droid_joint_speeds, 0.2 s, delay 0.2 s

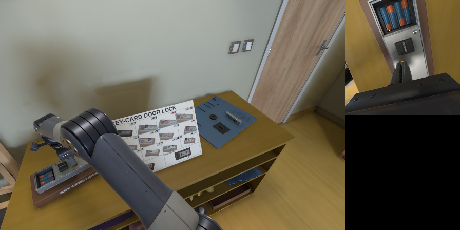R joints -23 60 48 0 72 -71, 620 242 104, 0 0 -100, 100 8 0, 5. Torso joints 478. Base. Camera 11 107 734, 64 -43 -64, -55 -83 0

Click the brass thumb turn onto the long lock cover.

[0.00, -0.03, 0.00, -0.01, 0.03, 0.00, 1.00, 0.001, 0.000, 0.000, 0.00]
